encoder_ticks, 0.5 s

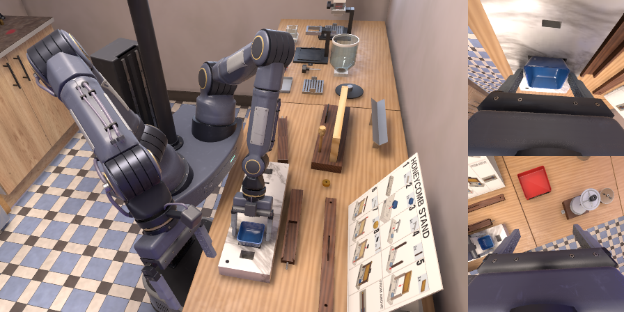R joints -12 -3 -41 97 -13 52 149, 406 -474 383, 40 -9 -91, 1 -99 10, 110. L joints -35 64 4 111 48 -5 92, 345 -140 65, 11 -42 -90, 96 26 0, 93. Torso joints 577. Base. Camera 676 -732 981, -40 64 -66, 88 48 -6
1912,2013,1581,3154,1900,2642,3744,110,1652,2775,2092,3314,2596,1994,3096,93,577,0,0,2048

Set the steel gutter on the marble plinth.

1897,2054,1596,3189,1962,2605,3663,78,1625,2711,2060,3353,2612,2031,3098,93,578,0,0,2048
